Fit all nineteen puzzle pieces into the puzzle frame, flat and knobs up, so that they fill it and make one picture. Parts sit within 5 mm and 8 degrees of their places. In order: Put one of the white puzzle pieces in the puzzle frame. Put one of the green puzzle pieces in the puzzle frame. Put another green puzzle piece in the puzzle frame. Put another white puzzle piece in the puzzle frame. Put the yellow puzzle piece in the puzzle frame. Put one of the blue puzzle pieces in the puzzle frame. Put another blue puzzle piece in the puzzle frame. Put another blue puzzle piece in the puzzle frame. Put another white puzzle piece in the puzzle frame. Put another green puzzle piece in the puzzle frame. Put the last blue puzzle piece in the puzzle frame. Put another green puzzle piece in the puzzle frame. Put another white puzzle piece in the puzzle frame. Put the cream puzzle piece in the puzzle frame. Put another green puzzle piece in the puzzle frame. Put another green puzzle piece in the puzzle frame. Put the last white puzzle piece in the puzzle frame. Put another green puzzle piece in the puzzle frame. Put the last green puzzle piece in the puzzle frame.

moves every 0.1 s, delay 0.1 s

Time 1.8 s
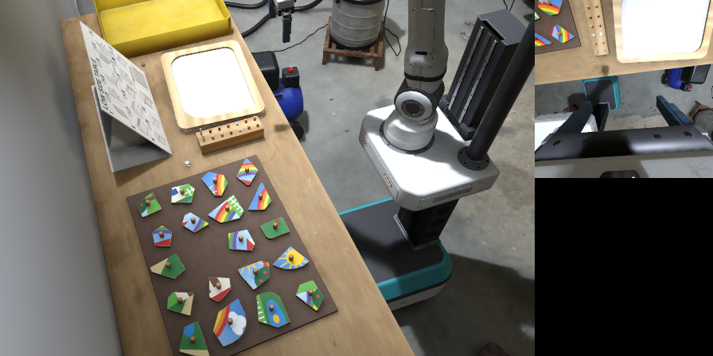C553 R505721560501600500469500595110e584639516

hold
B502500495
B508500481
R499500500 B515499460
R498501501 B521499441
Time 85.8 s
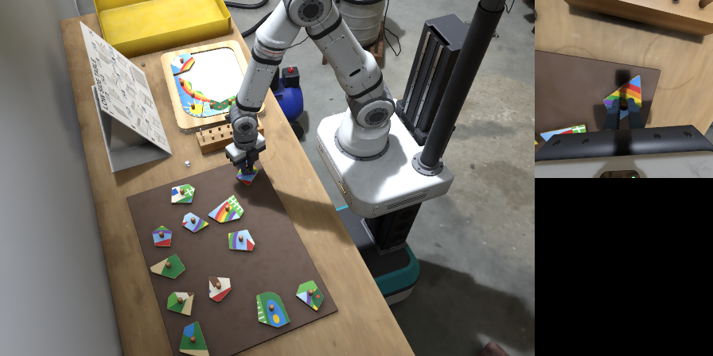C553 R479795486500600500581500559012e517651492

R500495500
R500488500
R499478501500498500500
R499469503500495500500
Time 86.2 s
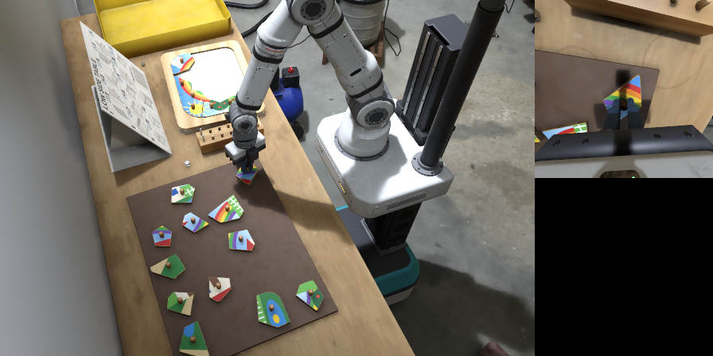C553 R479792486500600500580500560011e522648493

R496463510500492500500
R491459519500488500500
R485464530500485500500
R480476540500484499500
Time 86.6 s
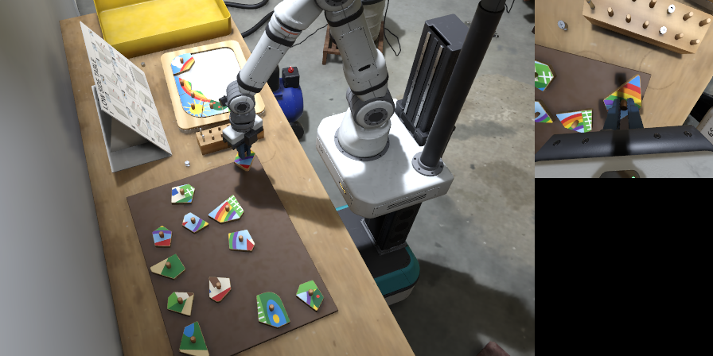C553 R476775492500600499570501571011e535643498

R476489546501484499500
R474497549501485500500
R475500550501485501500
R475500550501484501500
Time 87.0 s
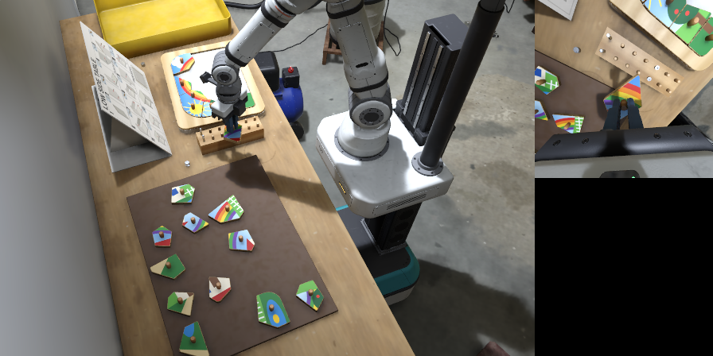C553 R467770512501600499552501586011e529645506

R474501550501484500500
R474501550501485500500
R474501550500485500500
R475501550500484500500
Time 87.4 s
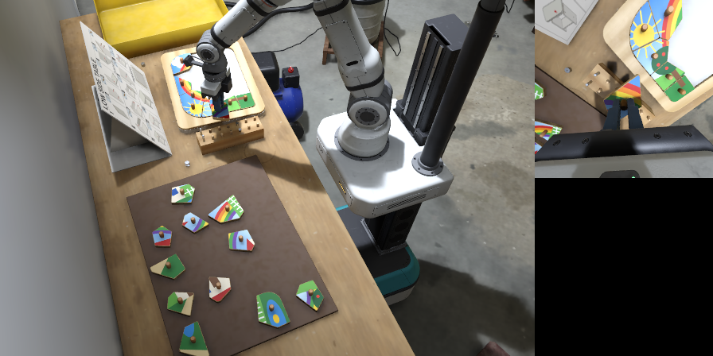C553 R456770534501600499530501595011e520650515

R475501550501484500500
R475501549501484500500
R475501549501485501500
R474500550501485501500
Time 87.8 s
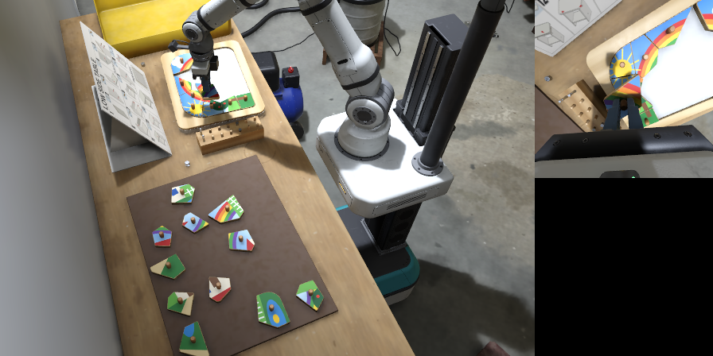C553 R445771556501600499506501600011e512658526

R474500550500484500500
R475501549500484500500
R476504548501485501500
R477507546501485501500
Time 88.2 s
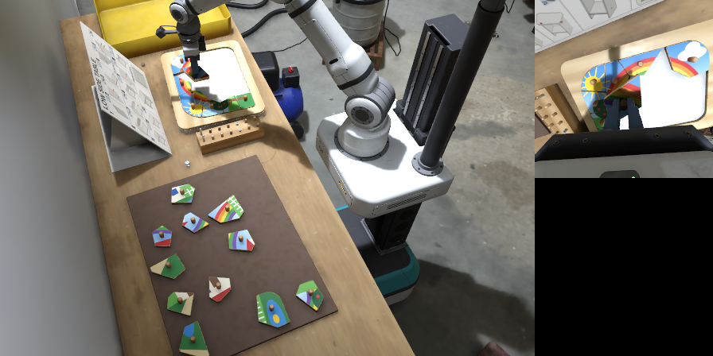C553 R434771578501600499482501598011e503669538

R480514539500485500500
R485523528500485500500
R491525516501486501500
R496520507501489501500
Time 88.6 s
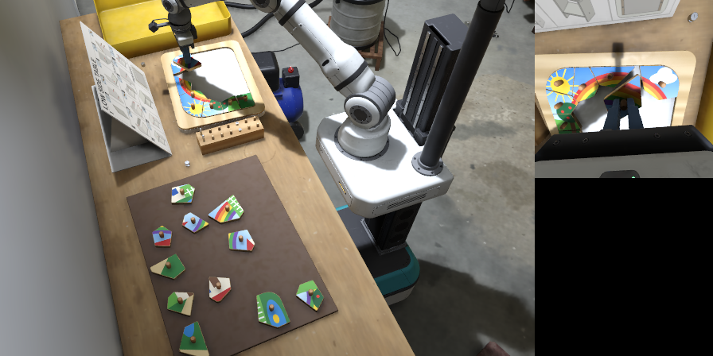C553 R427779593502600499460502592011e496682546

R499512502501493500500
R500506500
hold
hold
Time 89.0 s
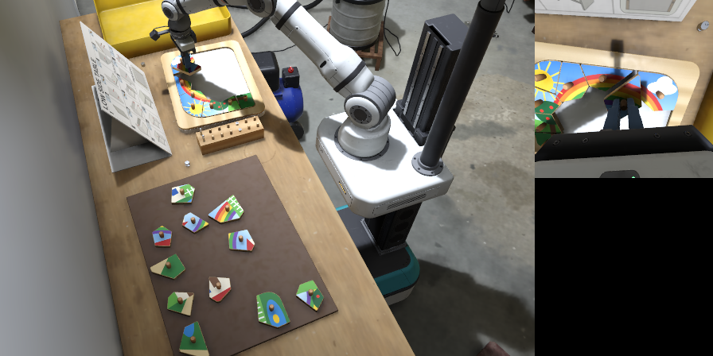C553 R426784594501600500453501588011e495684547

hold
R501505500499501501500
R503511500
R503514501
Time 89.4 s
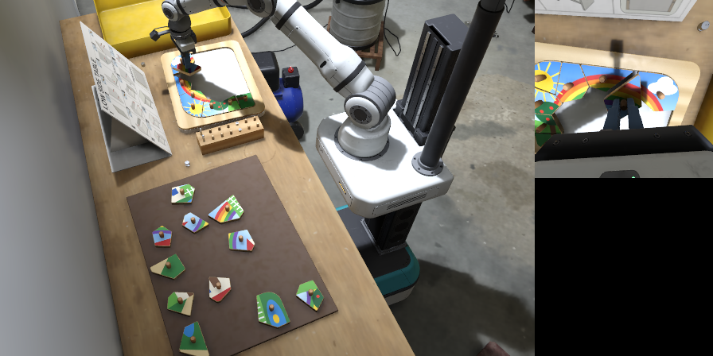C553 R427785594501600499453501588011e495684547

R501514500
R500513500
R499511500
R499508500
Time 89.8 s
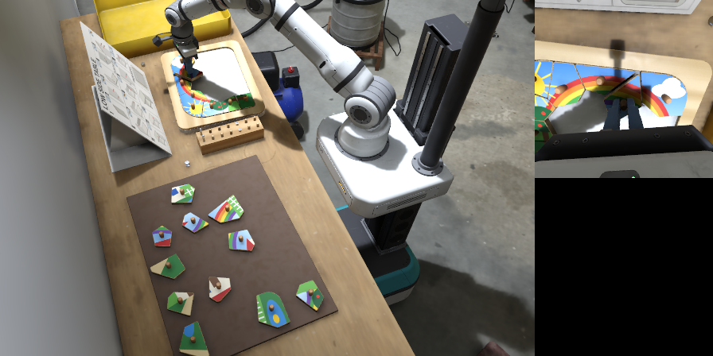C553 R427790594501600499453501588011e494686548

R498506500
R498504500
hold
hold
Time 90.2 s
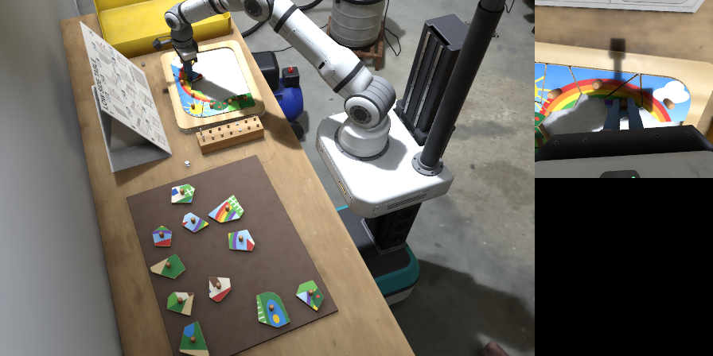C553 R426793594501600500453501588011e493688549

R500500500500500500519
hold
hold
hold
hold
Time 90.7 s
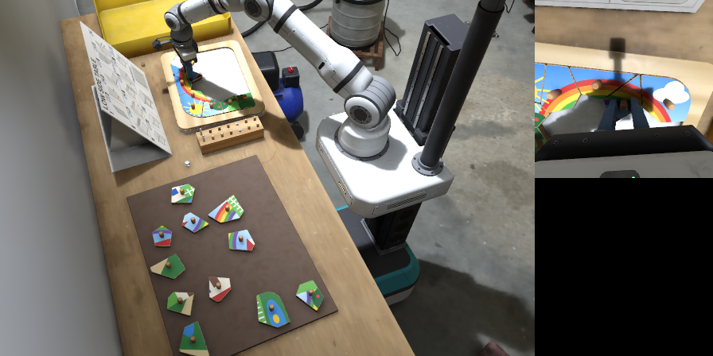C553 R426793594501600500453501588030e493688549

hold
R500499500
R501492500
R501485498
R500482487
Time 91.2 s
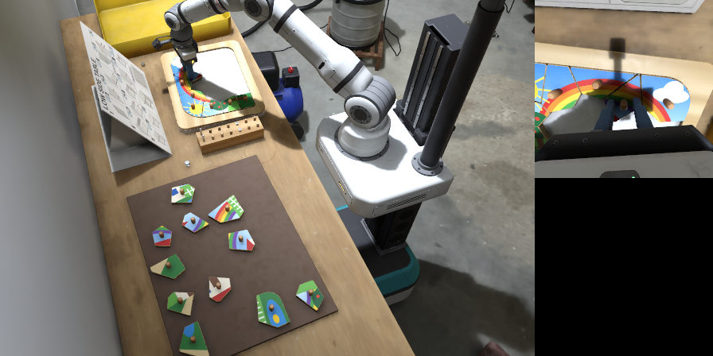C553 R426791594501600500453501589030e494687548

R500484474500501500500
R500489460
R500493452
R499497448
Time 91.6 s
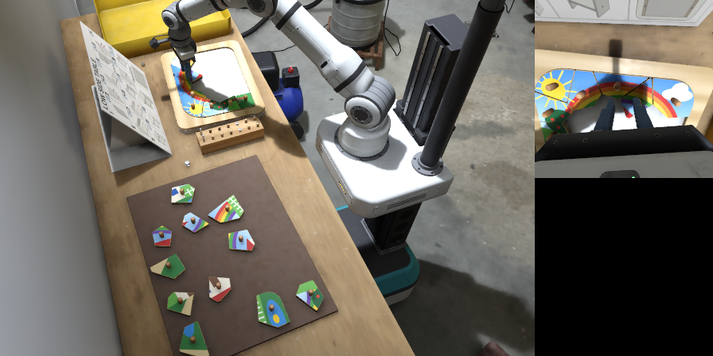C553 R426785581500600500454500589030e495678539

R499499446
R500500446500501500500
R500500446
R500499446
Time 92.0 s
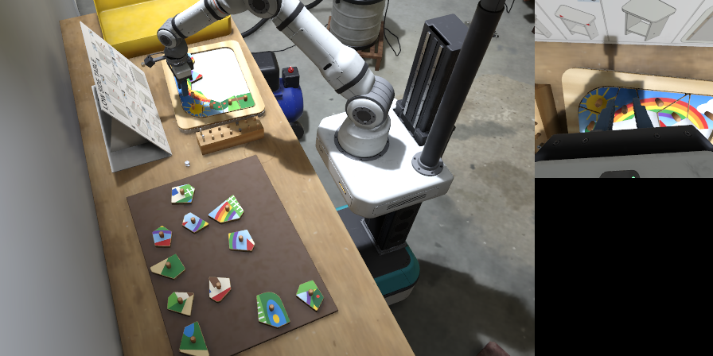C553 R426785557500600500455500589030e496671527

R500499446
R501500446499501500500
R502499446
R504499447
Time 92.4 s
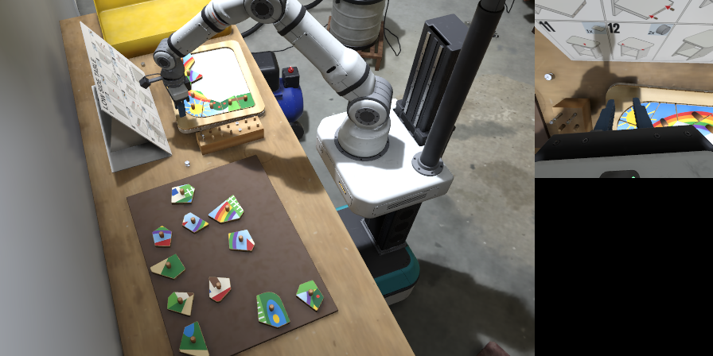C553 R425785533500600500456500590030e496667515

R506500447
R510500447
R512500447500501500500
R515499448
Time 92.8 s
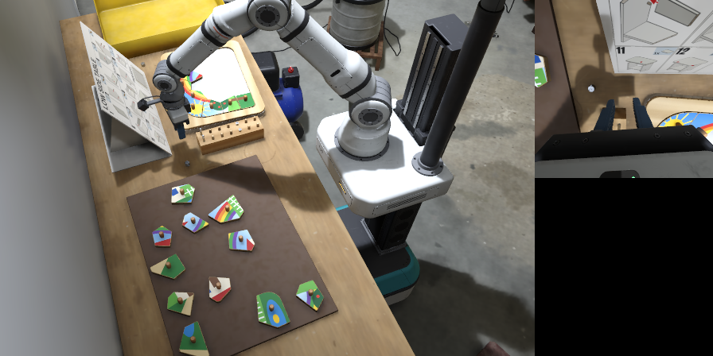C553 R428785510500600500456500590030e499664503

R517500449
R520500451
R523500452
R525499452499501500500
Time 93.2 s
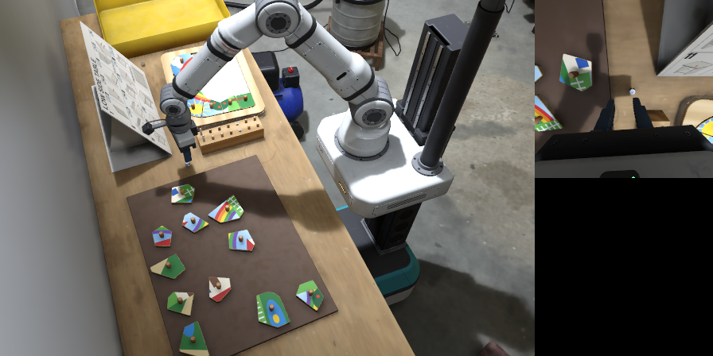C553 R436785488500600501457499590030e503660492

R527499453
R529500455
R530500455
R530500455
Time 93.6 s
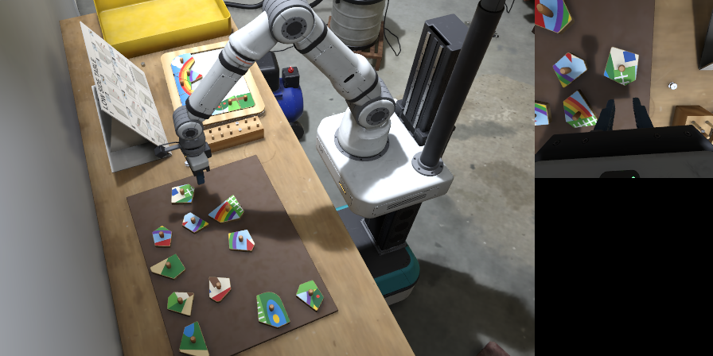C553 R446785470500600500458499591030e508657485

R530499456500501499500
R531499456
R531500456
R530501457499501500500
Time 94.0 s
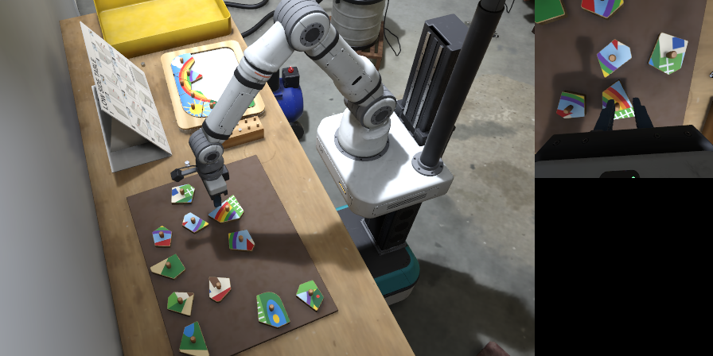C553 R461785447500600501458499591030e516655473

R528501459
R524502464
R520504471
R514507480
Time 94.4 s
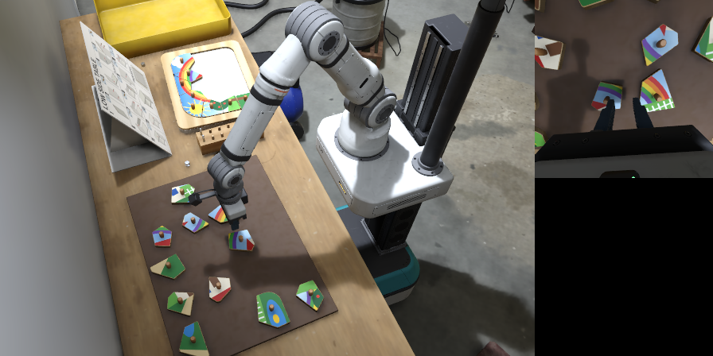C553 R472785430500600501459499591030e521655465

R508509488
R503506495
hold
hold
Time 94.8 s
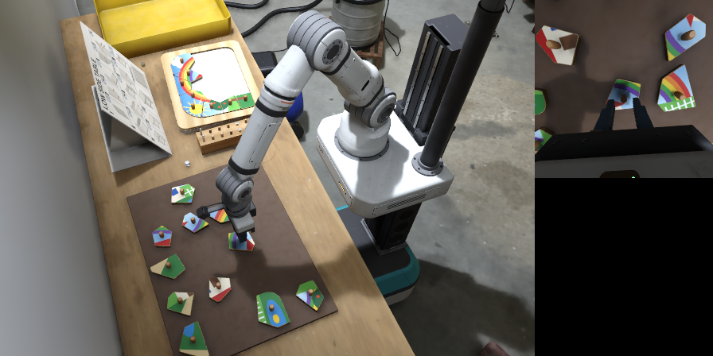C553 R475788426500600500459500591030e521657463

hold
R500500500
R501504500
R501511500
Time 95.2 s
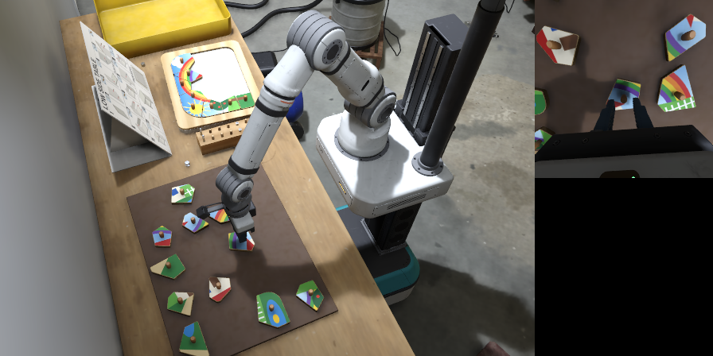C553 R475789426500600500459500591030e521657462

R501516500
R501515501
R500510501
hold
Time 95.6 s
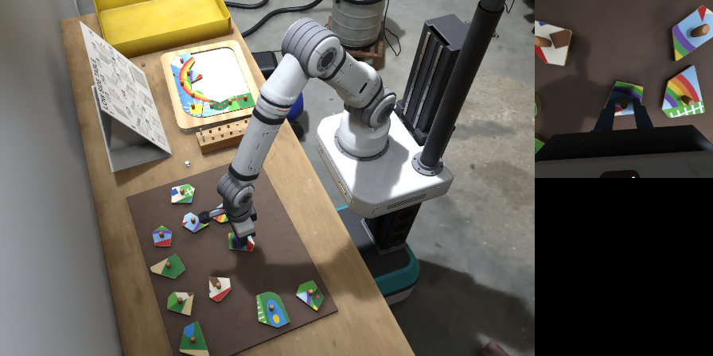C553 R476795426500600500459500591030e518660460

R500501500
hold
hold
R500500500500500500470
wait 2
